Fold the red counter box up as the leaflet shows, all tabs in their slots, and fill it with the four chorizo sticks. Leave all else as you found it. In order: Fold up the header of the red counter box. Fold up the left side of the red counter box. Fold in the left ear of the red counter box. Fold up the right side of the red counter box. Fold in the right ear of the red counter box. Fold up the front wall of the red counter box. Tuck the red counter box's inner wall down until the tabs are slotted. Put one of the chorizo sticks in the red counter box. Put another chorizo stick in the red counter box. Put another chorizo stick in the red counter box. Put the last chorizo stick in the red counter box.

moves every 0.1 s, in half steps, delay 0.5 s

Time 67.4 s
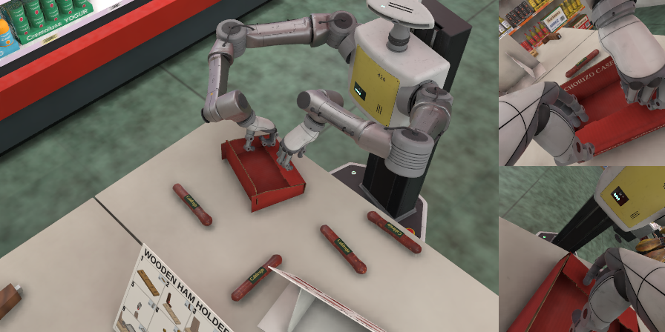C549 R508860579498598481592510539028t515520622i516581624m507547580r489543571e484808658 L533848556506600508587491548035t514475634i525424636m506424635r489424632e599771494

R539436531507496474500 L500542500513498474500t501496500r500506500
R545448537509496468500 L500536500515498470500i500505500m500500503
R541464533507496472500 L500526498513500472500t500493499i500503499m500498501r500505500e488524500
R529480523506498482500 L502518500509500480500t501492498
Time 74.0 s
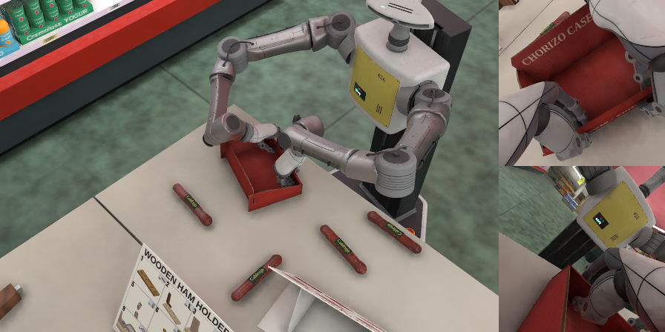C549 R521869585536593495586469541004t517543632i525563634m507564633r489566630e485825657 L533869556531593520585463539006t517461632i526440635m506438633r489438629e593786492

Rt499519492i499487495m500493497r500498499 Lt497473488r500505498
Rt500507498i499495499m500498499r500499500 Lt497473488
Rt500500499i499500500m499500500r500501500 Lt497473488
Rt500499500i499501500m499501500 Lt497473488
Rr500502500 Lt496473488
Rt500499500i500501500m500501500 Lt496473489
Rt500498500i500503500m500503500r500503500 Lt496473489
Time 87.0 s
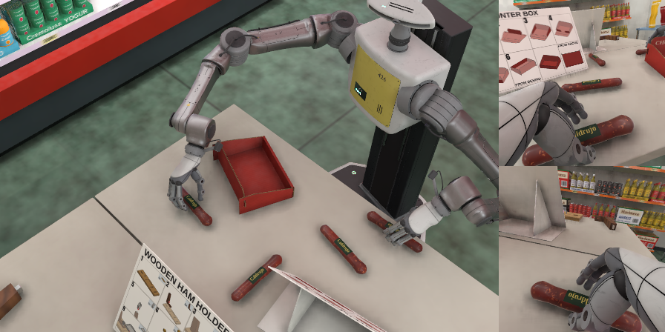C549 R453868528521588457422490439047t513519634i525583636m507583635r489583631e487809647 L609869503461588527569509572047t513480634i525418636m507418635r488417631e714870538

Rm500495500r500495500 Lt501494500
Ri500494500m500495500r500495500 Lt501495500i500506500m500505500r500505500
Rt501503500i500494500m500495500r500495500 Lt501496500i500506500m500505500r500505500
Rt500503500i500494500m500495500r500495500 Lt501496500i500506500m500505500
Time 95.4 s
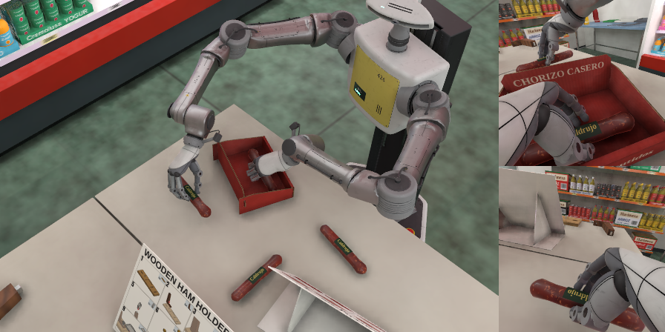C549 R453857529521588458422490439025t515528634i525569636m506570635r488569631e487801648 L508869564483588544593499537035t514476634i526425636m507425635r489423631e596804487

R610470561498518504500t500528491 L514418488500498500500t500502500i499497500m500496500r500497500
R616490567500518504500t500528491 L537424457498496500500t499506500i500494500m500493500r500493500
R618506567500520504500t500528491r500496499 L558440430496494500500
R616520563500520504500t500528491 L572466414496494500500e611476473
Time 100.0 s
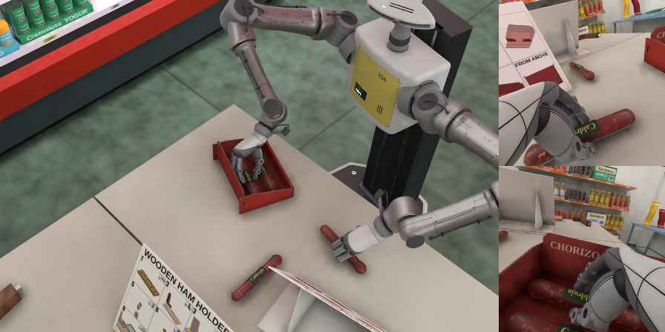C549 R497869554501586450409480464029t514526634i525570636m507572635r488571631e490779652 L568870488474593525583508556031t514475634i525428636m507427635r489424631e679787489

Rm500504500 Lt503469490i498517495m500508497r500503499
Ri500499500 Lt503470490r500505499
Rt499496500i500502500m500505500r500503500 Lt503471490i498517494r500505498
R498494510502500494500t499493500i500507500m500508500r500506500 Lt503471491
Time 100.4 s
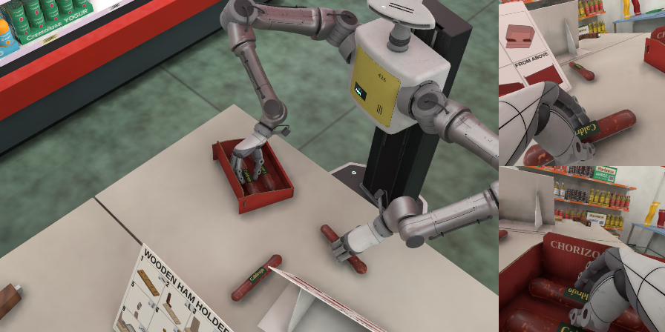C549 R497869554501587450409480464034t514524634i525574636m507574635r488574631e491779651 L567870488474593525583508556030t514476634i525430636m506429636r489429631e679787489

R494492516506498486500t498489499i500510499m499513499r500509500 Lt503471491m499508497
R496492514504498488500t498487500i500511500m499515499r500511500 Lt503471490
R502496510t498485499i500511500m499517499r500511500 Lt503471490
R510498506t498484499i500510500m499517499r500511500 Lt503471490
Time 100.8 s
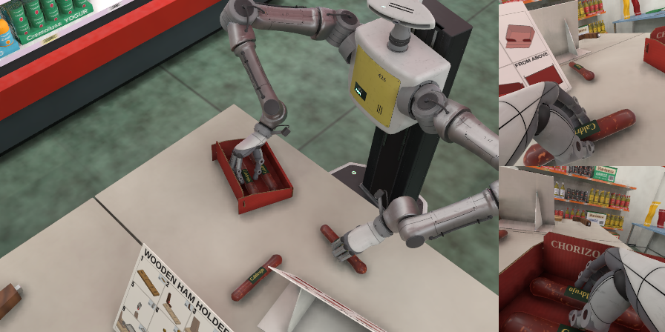C549 R497869554501587450409480464037t514523634i525575636m507577635r488575631e491779651 L567870488474593525583508556026t515473634i525431636m507430635r489430632e679787489

R512498506t498487499m500513499 Lt503471490
R512498506 Lt503471490
R512498508m500504499 Lt502471491
R512500508m500502500 Lt502471491
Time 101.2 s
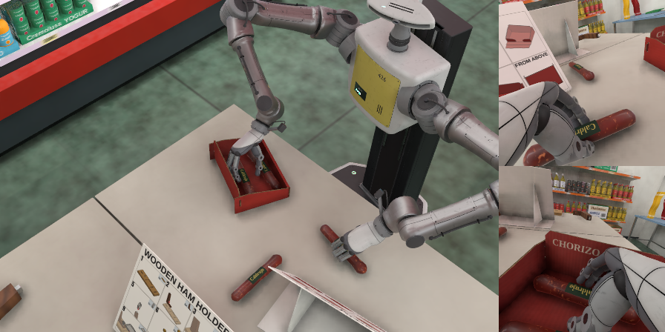C549 R497868556508587452408488463061t512511634i525586636m506591634r488587631e491777655 L567870488474593525583508556026t515473634i525431636m506430635r488431631e679787489

R510500506m500501500 L500496502t502471491
Rm501500500 L500484502t502471491
R504498502t499494499i500498500m500501500r500498500 L500468504t502471491
R502488502t500501500i500495500m500495501r500495500 L502446504t502471491
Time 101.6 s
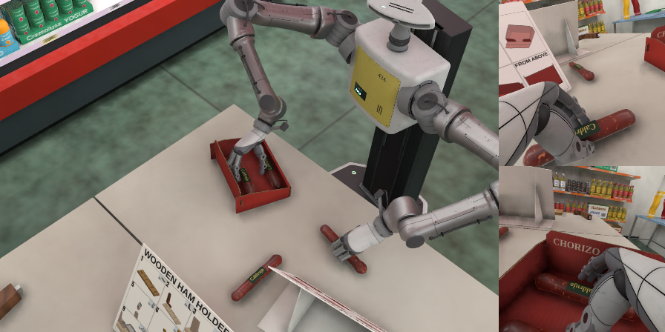C549 R499868557508587452408488463077t511505634i525594635m506602634r488595631e491777655 L567870488474593525583508556026t515473634i525431636m506430635r488431631e680787489

R500474502t501506500i500493500m500492501r500494500 L500430502t502471491
R498452502t502510500m500489500r500495500e512462510 L500448504t502471491
R496434502t502511500i500495500m500488500r500495500e518448516 Lt502471491
R496422502t500502500i500498500m500499500r500495500 L500496502t502471491
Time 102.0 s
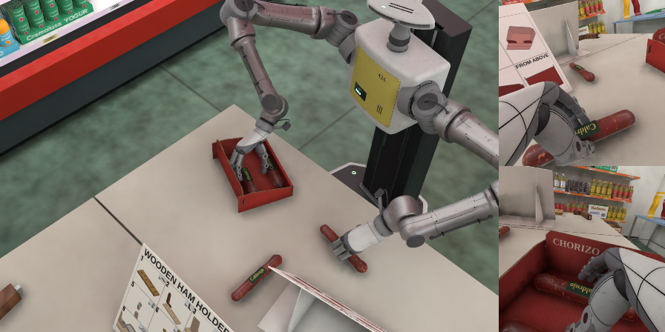C549 R500868558507588452408488463077t511505634i525594635m506601634r488595631e491777655 L567868488474593525583508556026t515473634i525431636m506430635r488431631e680787489

R496418506t500508500i499492500m500498500r500495500 Lt502471491i499516495
R483422534500502500500t500501500i500498500m500498500r500498500 Lt502471491
R468430569500506498500t501504500i500498500m500495500r500498500 Lt502471491i498516495
R455452595500508498500t500502500m500495500e517472604 Lt502471491
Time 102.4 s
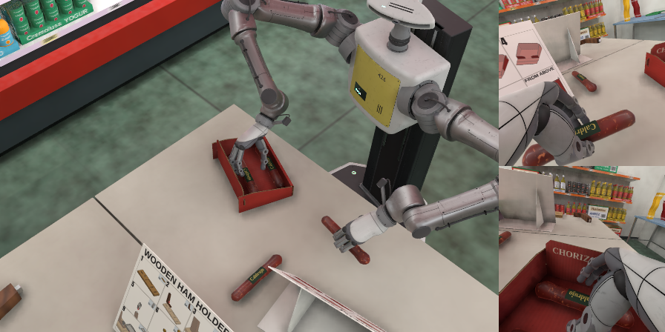C549 R500860558508587452408488463062t512511634i525587635m506591635r488589631e492772656 L567857488474593525583508556026t515473634i525431636m506431635r488431631e683784492

R449476605502508498500t500505500i500497500m500499500 Lt502471491
R447488607502508498500t501513498i499492499m500498499 Lt501471491
R445492609502510498500t500499500i499500500m500499500 Lt501471490
R447494609502512498500t499497500i500503500m500498500e525514609 Lt501471491
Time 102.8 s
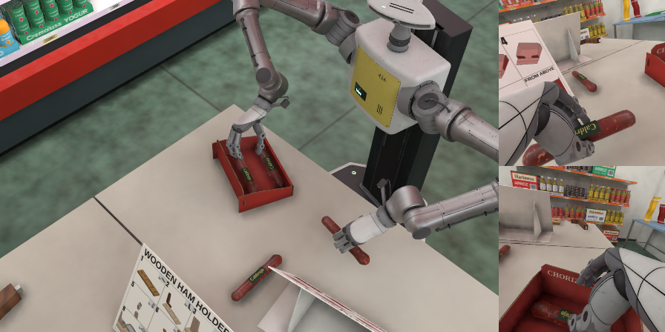C549 R497844562507587452407488464052t513517634i525582635m506587635r488584631e496761665 L567857488474593526583508556026t515473634i526431636m506430635r488431631e683784492

R447494609500512498500e533516605 Lt501471491
R449492609500510498500e537522603 Lt501471491
R449492607502510498500e539530599 Lt501471491
R454488591502508498500e538526581 Lt501471491
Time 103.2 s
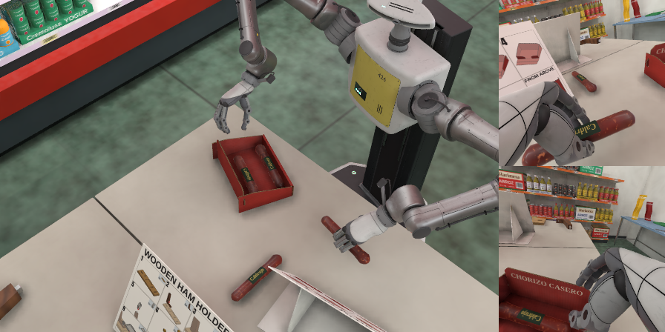C549 R486838584505588452405489470039t514525633i524578635m506584635r488583631e500758690 L567857488474593525583508556026t515473634i525431636m506430635r488431631e683784492

R466486571e534522561 Lt501471491
R481490541 Lt501471491
Lt501471491m500507498
Lt501471491
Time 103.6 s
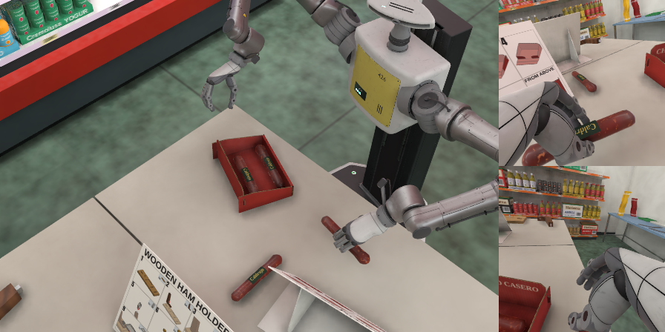C549 R472837611502588452403491479047t514520634i525582635m506582635r488583631e509763721 L567857488474593525583508556026t515473634i525431636m506430635r488431631e683784492

R502498500 Lt501471490
Lt501471490
Lt500471491
Lt500471491
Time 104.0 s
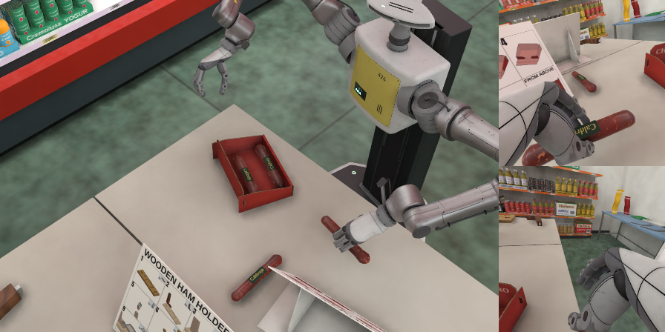C549 R467835621502588452402491481047t514520634i525582635m506582635r488583631e514767730 L567857488474593525583508556026t515473634i525431636m506430635r488431631e683784492

L502498500t500471491
Lt500471491
Lt500471491
Lt500471491
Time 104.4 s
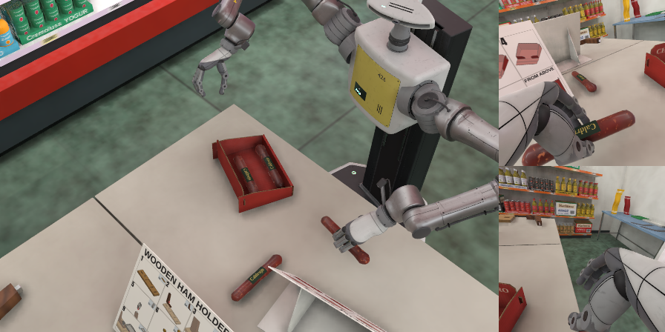C549 R467835621502588452402491481047t514520634i525582635m506582635r488583631e514767730 L567857488474593525583508556026t515473634i525431636m506430635r488431631e683784492

Lt500471491
L492492514t500471491
L469480541500502500500t500471491
L448466565500504500500t500471491m500507497
L434454582500506498500t500471491e435502470
L428446590500506498500t500471491
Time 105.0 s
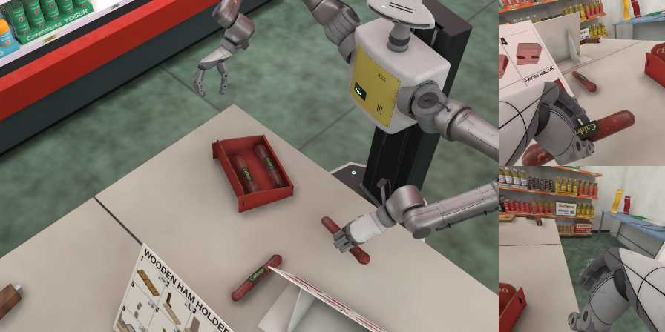C549 R467835621502588452402491481047t514520634i525582635m506582635r488583631e514767730 L567857488474593525583508556026t515473634i525431636m506430635r488431631e683784492

L426442592500508498500t500471490
L428446592500508498500t500471490
L428450592502508500500t499471490
L426460594502508500500t499471491r500505498e380492485
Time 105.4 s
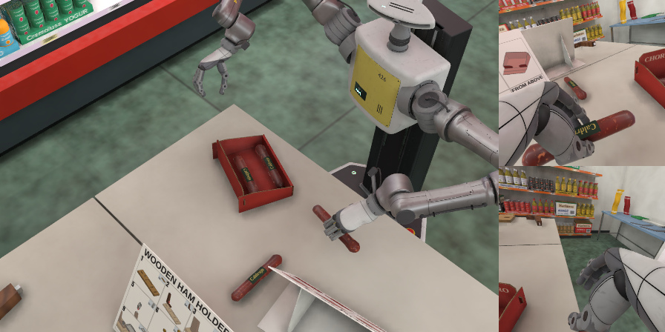C549 R467835620501588453402491481047t514520634i525582635m506582635r488583631e514767730 L557851500475593527584508554026t515473634i525431636m506430635r488431631e675785488

L423472598500508498500t499472491e366490494
L421486600500508498500t499472491e358494504
L421498600500508500500t499472491e360498514
L423502598502508500500t499472491e363502526
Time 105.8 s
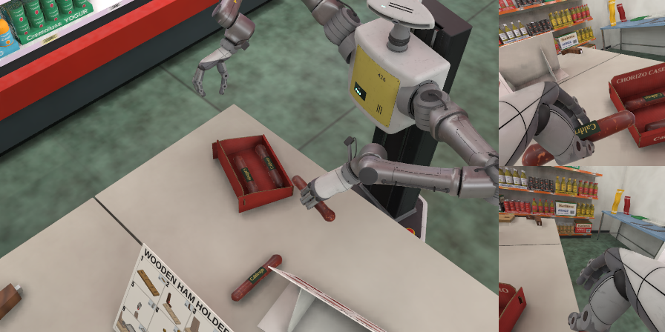C549 R467835621502588453402491481047t514520634i525582635m506582635r488583631e514767730 L543841518477593528587506549026t515473634i525431636m506430635r488431631e659785483

L423506598502508500500t499472491e367504536
L428522590500506500500t499472491
L442554576500506500500t499472491
L459572553t499472491
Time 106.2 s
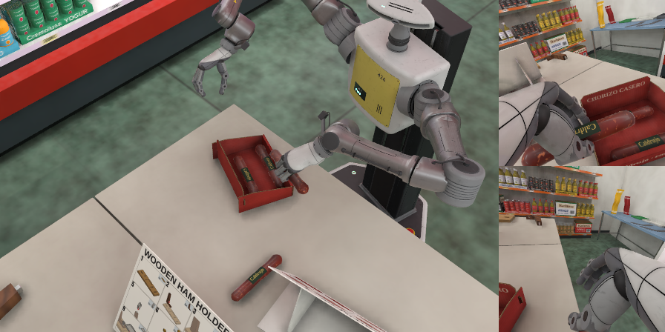C549 R467835621502588453402492481047t514520634i525582635m506582635r488583631e514767730 L523837542481593530590504543026t515473634i525431636m506430635r488431631e623783482

L485570522t499472491
L500552502t499472491
L506524496t499472490
Lt498472490
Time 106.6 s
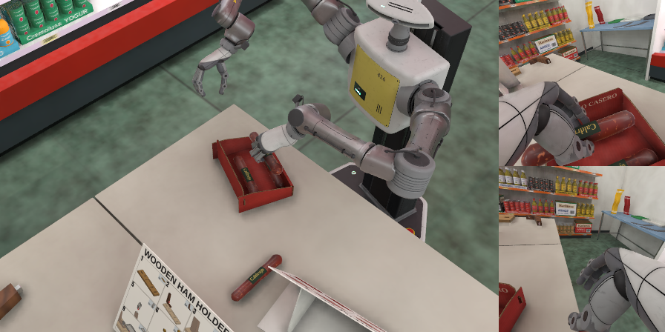C549 R467835621502588452402491481047t514520634i525582635m506582635r488583631e514767730 L507843562484594531592503539026t515473634i525431636m506430635r488431631e596786490

Lt498472491
Lt498472491
Lt498472491
L504500498t498472491
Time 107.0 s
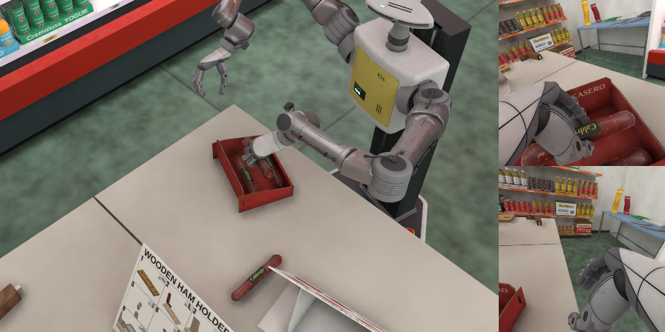C549 R467835621502588452402491481047t514520634i525582635m506582635r488583631e514767730 L504854565484593532592503538026t515473634i525431636m506430635r488431631e591792492

L504500496t498472491
L504498496t498472491
L504498496t498472491
Lt498472491
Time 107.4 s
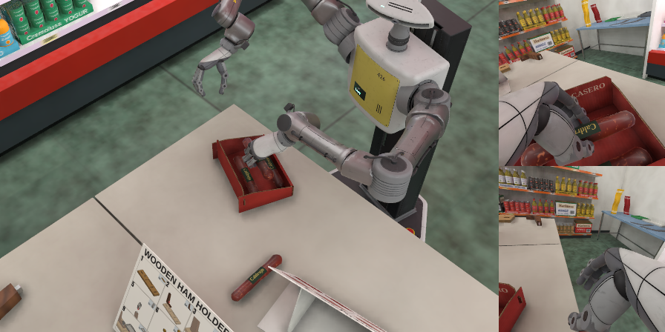C549 R467835621502588452402492481047t514520634i525582635m506582635r488583631e514767730 L504854565484593532592503538026t515473634i525431636m506430635r488431631e591792492

Lt498472491
Lt498472491m500508497
L504512500t498472491
L504530502t497472491
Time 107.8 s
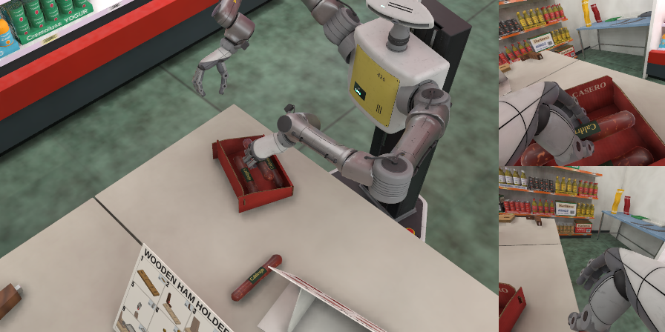C549 R467835621502588452402492481047t514520634i525582635m506582635r488583631e514767730 L505855564484593532592503538026t515473634i525431636m506430635r488431631e591792491

L504540502t497472491i499515495
L502540500t497472491
L504532500t497472491
L504522498t497472491
L498512496498500504500t497472491
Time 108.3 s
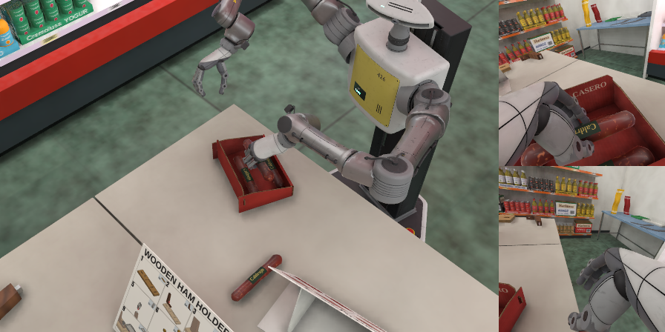C549 R467835621502588452402492481047t514520634i525582635m506582635r488583631e514767730 L505856564484593532592503538026t515473634i525431636m506430635r488431631e591793491

L488508494498500506500t497472490m500507497
L480510491496500508500t497471490
L476510489496500510500t497471490
L478510489498500508500t497471491r500503499
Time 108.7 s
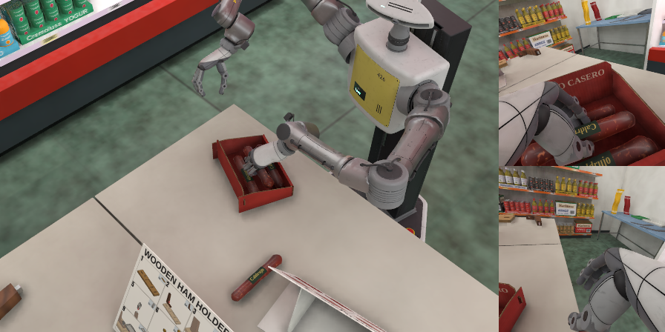C549 R467835621502588452402492481047t514520634i525582635m506582635r488583631e514767730 L505865564484593532592503538026t515473634i526431636m506430635r488431631e590799491

L482510490498500506500t497471491
L490512492t497470491
L496516496t498473492i498512496m500505498
L500516498t498488497i499505498m500503499r500502500
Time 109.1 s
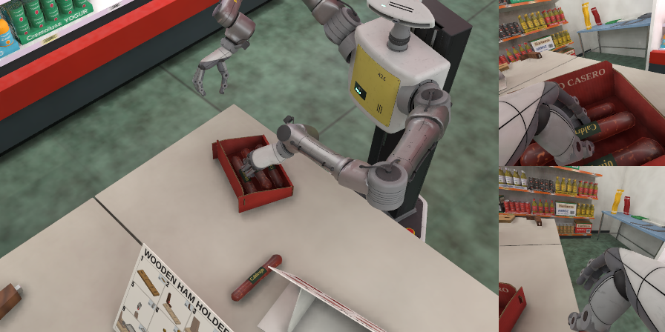C549 R467835621502588452402491481047t514520634i525582635m506582635r488583631e514767730 L502866563479593530592509538026t515473634i526432636m506431635r488432630e589801491

Lt500501500i500501500m500501500r500501500
L502512500502500498500i500499500m499500500r499500500
Lm499499500r500499500
Lt500499500i500498500r500498500
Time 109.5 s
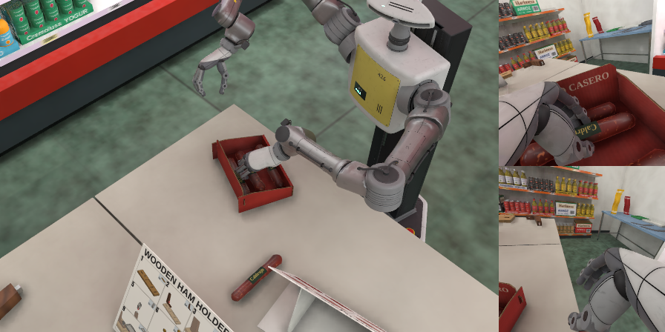C549 R467835621502588452402491481047t514520634i525582635m506582635r488583631e514767730 L498867562474593527591515538026t515473634i526432636m507431635r489431630e588803492

Lt500500499i500498500m500496500r500497500
Lt500502499i500495500m500492501r500493500
Lt500501500i500494500m500492501
Lt500499500i499495500m500492501r500495501
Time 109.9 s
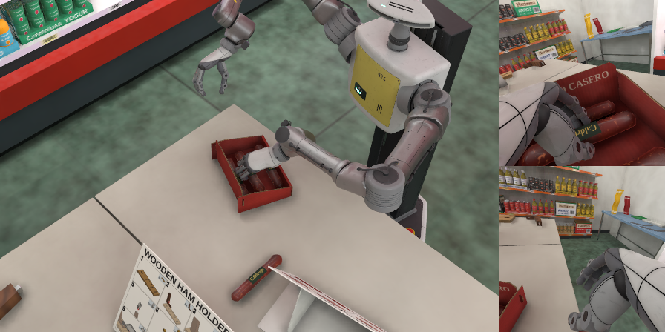C549 R467835621502588452402491481047t514520634i525582635m506582635r488583631e514767730 L498867562473592527591516538029t514477634i526431636m507431635r489432631e588803492

Lt500497500i499498500m500493501
L502490498
L502478498
L502458500e502470502
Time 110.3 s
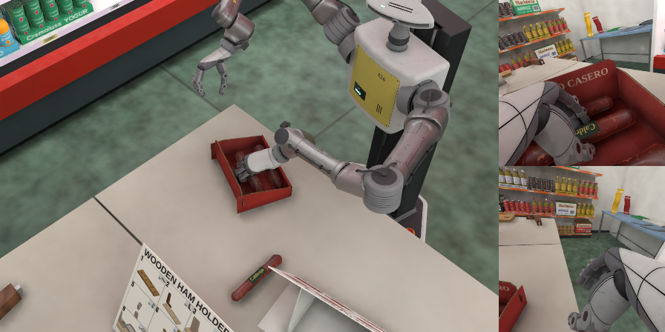C549 R467835621502588452402492481047t514520634i525582635m506582635r488583631e514767730 L497869561474593527591515538032t514477634i526428636m507429634r489428631e588804492

L504438500m500503500e506456502
L504418500m500504500e510448502
L504408498502498500500t500501500i500498500m500501500r500498500e514446502
L505414466502480500500t499505500i500494500m500496500r500494500
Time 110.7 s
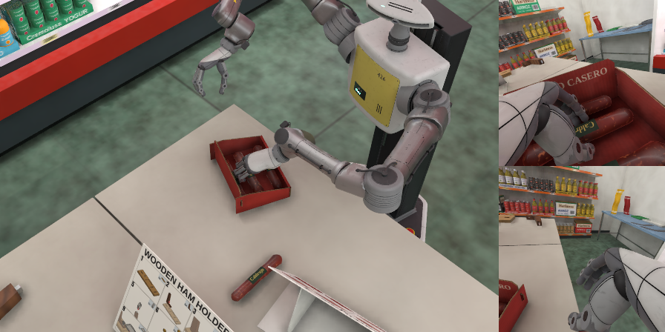C549 R467835621502588452402491481047t514520634i525582635m506582635r488583631e514767730 L498868561474593528591514538037t514476634i525424636m507422635r489423631e588804492

L510428422502456500500t499506500i500494500m500495500r500494500
L513450390504438502500m500496500
L513476374504426502500
L512490368502422502500
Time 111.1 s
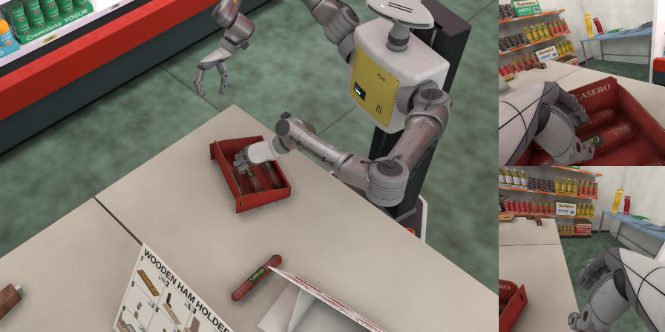C549 R467835621502588452402491481047t514520634i525582635m506582635r488583631e514767730 L498853561474592528591514538036t514475634i525424636m507423635r489423631e591791492

L510494366502422504500
L511500372500420504500
L511508378500420504500
L509516386498420504500
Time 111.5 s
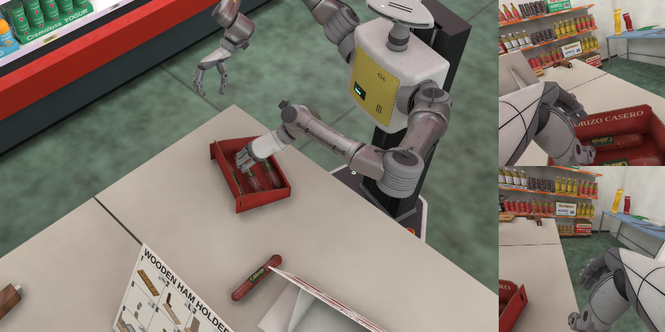C549 R467835621502588452402492481047t514520634i525582635m506582635r488583631e514767730 L499840547466592521577514563046t514480634i525418636m507418635r489417632e597785490

L507528390498420504500
L507534394498420504500
L507536394496420502500e443522530
L507540390496426502500e443516534
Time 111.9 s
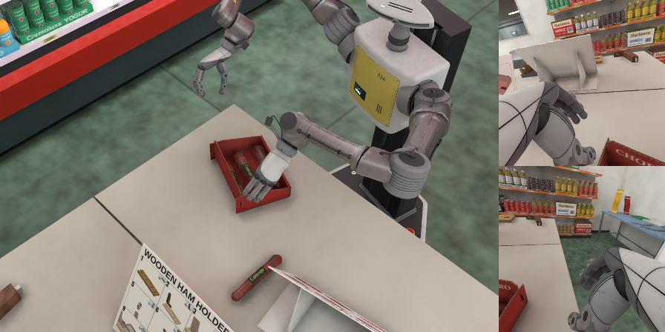C549 R467835621502588452402491481047t514520634i525582635m506582635r488583631e514767730 L501839514457590498521512597047t513481634i525418636m507417635r489417632e598785490

L507544386496434504500
L507548400496456502500
L508546426496480500500
L509530458
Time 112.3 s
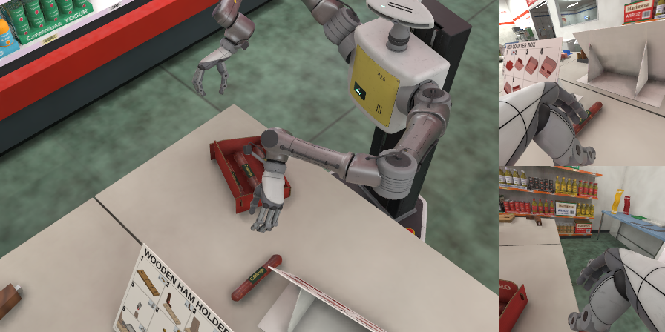C549 R467835621502588452402491481047t514520634i525582635m506582635r488583631e514767730 L502844492461589477470511595048t513481634i525418636m507417635r489417632e591789492

L506510484
L504502496
hold
hold
